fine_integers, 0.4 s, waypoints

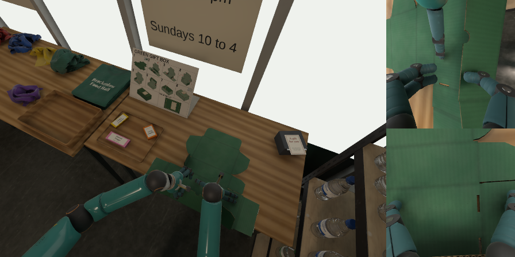R 616 -64 2, 36 -1 -93, 0 -100 1, 126, tips 0 -97 131, 12 102 130, -12 103 128. L 568 62 49, 41 -30 -87, -91 -3 -42, 45, tips 0 31 126, 12 -31 130, -12 -31 130. Base. Camera 332 -70 904, 51 23 -83, 44 -90 2
61630,-6416,249,30814,-1,5817,12610,0,-9690,13065,1152,10156,12977,-1152,10308,12791,56835,6190,4935,-20436,21267,-7813,4459,0,3078,12606,1151,-3104,13041,-1152,-3076,13039,0,0,0

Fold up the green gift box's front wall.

61248,-6712,-1638,30155,399,5313,12610,0,-8097,14088,1152,10129,13034,-1152,10380,12808,57739,6500,3954,-20352,21149,-7860,4332,0,2976,13447,1152,-3108,13032,-1152,-3072,13030,8,-3,-3
